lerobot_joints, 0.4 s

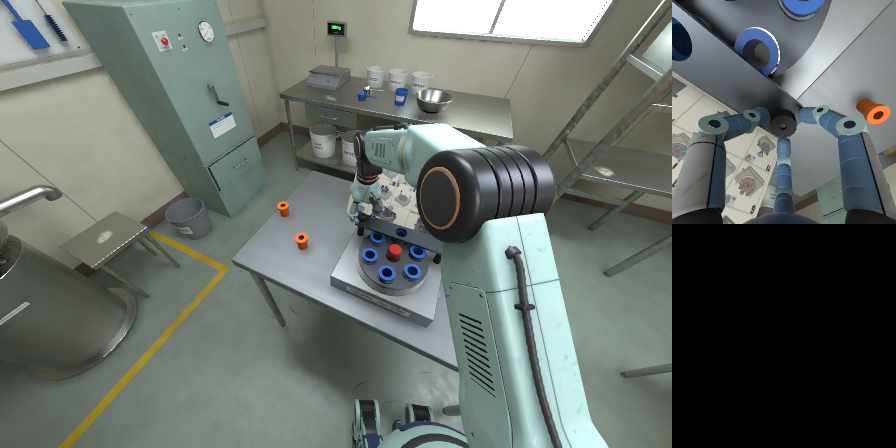R joints -16 37 71 -3 64 -62, 570 165 167, 0 0 -100, 19 98 0, 40, tips 0 -28 146, 24 14 146, -25 14 147. Torso joints 260. Base. Camera 52 216 706, 66 5 -75, 7 -100 0
{"j1.pos": -16.1, "j2.pos": 37.5, "j3.pos": 70.5, "j4.pos": -2.8, "j5.pos": 63.7, "j6.pos": -61.7, "grip.pos": 28, "thumb_x.pos": 0.0, "thumb_y.pos": -28.2, "thumb_z.pos": 146.1, "index_x.pos": 24.1, "index_y.pos": 14.0, "index_z.pos": 146.3, "middle_x.pos": -24.6, "middle_y.pos": 14.0, "middle_z.pos": 146.7, "t1.pos": 259.7, "forward.pos": 0.0, "left.pos": 0.0, "turn_left.pos": 0.0}

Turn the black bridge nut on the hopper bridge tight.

{"j1.pos": -16.1, "j2.pos": 37.4, "j3.pos": 70.6, "j4.pos": -2.8, "j5.pos": 63.5, "j6.pos": -77.4, "grip.pos": 28, "thumb_x.pos": 0.0, "thumb_y.pos": -28.3, "thumb_z.pos": 146.1, "index_x.pos": 24.1, "index_y.pos": 13.4, "index_z.pos": 146.2, "middle_x.pos": -24.5, "middle_y.pos": 13.8, "middle_z.pos": 146.8, "t1.pos": 259.7, "forward.pos": 0.0, "left.pos": 0.0, "turn_left.pos": 0.0}
